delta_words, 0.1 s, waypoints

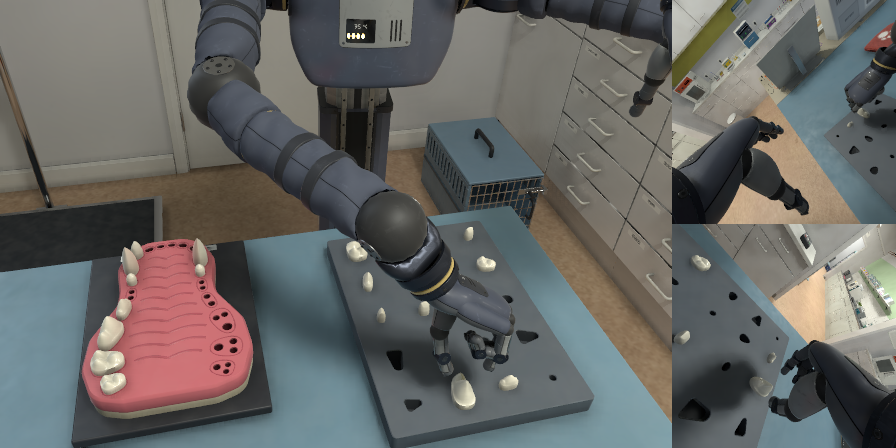R 172 593 472, 3 97 -25, 99 1 14, 23, tips 15 20 125, 15 73 126, 7 43 74, -9 40 66, -22 39 60. L 383 358 621, 0 100 0, -8 0 100, 96, tips 15 12 123, 21 -106 124, 4 -106 125, -13 -107 122, -28 -104 102. Base. Camera 682, 1 63 78, 100 -2 0

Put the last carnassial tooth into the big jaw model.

R right 1 down 2 near 1 tipaway 0 open 1t500500500i500500500m500500499r500500500l500500500 L left 1 near 1 B500500500
